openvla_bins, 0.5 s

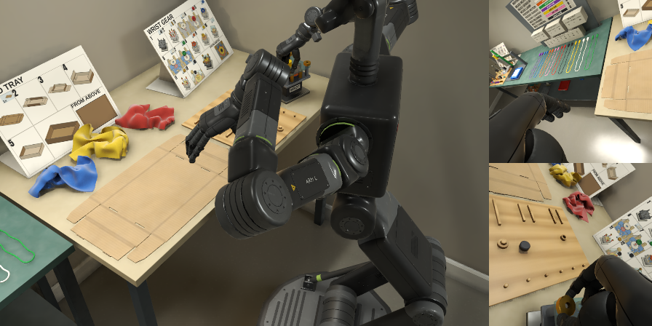R 159 -345 1867, 3 77 64, -100 8 -4, 10, tips 14 29 124, 15 64 125, 7 44 69, -10 40 61, -21 40 54. L -56 -29 1107, 3 77 63, 100 -7 4, 96, tips 15 12 123, 21 -106 124, 4 -106 125, -13 -107 122, -28 -104 102. Base. Camera 1069, -3 -77 -64

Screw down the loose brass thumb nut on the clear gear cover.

127 129 127 130 187 177 0 128 128 128 128 128 128 128 128 125 128 129 126 127 129 126 128 129 127 128 128 128 255 128 128 128 128 128 128 128 128 128 128 128 128 128 128 128 128 128 128
